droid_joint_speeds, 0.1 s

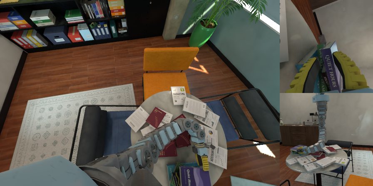R joints 27 10 -4 13 99 35 15, 395 -433 828, -64 -74 -21, -13 -16 98, 34. Torso joints 287. Base. Camera 260 40 1611, 26 26 -93, 70 -71 0

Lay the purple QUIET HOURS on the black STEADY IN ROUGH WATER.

[0.05, 0.10, 0.00, -0.08, 0.02, -0.01, 0.00, 0.64, 0.000, 0.000, 0.000, 0.00]
